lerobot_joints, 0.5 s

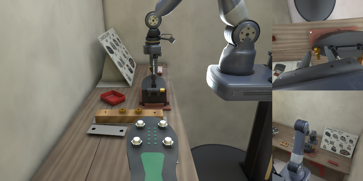R joints -1 32 104 0 45 168, 440 6 119, -1 0 -100, -22 98 0, 47. Torso joints 521. Base. Camera 452 925 412, 7 -91 -40, -100 -7 -4
{"j1.pos": -0.8, "j2.pos": 31.8, "j3.pos": 103.6, "j4.pos": 0.1, "j5.pos": 45.0, "j6.pos": 168.1, "grip.pos": 43, "t1.pos": 521.2, "forward.pos": 0.0, "left.pos": 0.0, "turn_left.pos": 0.0}

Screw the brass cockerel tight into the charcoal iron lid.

{"j1.pos": -1.0, "j2.pos": 31.9, "j3.pos": 103.6, "j4.pos": -0.3, "j5.pos": 45.0, "j6.pos": 139.4, "grip.pos": 43, "t1.pos": 521.2, "forward.pos": 0.0, "left.pos": 0.0, "turn_left.pos": 0.0}
